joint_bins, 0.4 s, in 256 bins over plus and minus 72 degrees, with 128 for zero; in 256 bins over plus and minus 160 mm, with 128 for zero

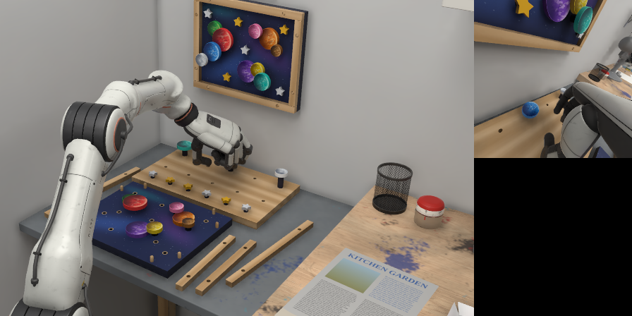R joints -22 36 70 -63 71 83, 809 161 75, 24 9 -97, 52 -85 4, 31, tips 22 30 158, 23 103 160, 9 61 105, -14 57 94, -30 55 85. Torso joints 340. Base. Camera -470 -688 886, 75 47 -46, 55 -84 3

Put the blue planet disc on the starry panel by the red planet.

130 142 107 135 125 112 57 128 128 128 128 128 128 128 128 128 128 128 128 128 128 128 128 128 128 128
